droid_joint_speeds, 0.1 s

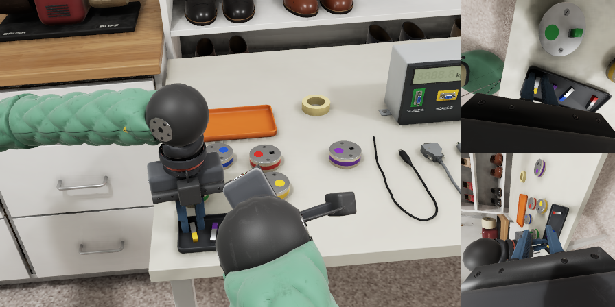R joints 95 -3 -90 98 -104 32 -97, 545 507 141, -1 85 -52, 49 -45 -75, 31. L joints -48 70 60 132 -94 106 -50, 423 597 16, 0 0 -100, 97 26 0, 14. Torso joints 442. Camera 552 14 585, -8 80 -59, 100 6 -5

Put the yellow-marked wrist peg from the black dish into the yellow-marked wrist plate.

[0.00, 0.00, 0.00, 0.00, 0.00, 0.00, 0.00, 0.72, 0.00, 0.00, 0.00, 0.00, 0.00, 0.00, 0.00, 1.00, 0.000]
